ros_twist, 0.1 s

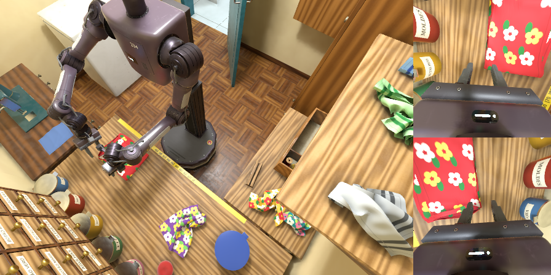R 542 -80 949, 30 21 -93, 95 -1 31, 42. L 543 86 947, 30 -21 -93, -95 0 -30, 43. Base. Camera 454 623 1879, -31 -28 -91, -60 80 -4

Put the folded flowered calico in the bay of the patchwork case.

right_twist: {linear: {x: 0.000, y: 0.000, z: 0.000}, angular: {x: 0.00, y: 0.00, z: 0.00}}
right_gripper: {position: 0.042}
left_twist: {linear: {x: 0.000, y: 0.000, z: 0.000}, angular: {x: 0.00, y: 0.00, z: 0.00}}
left_gripper: {position: 0.043}
cmd_vel: {linear: {x: 0.000, y: 0.000}, angular: {z: 0.00}}
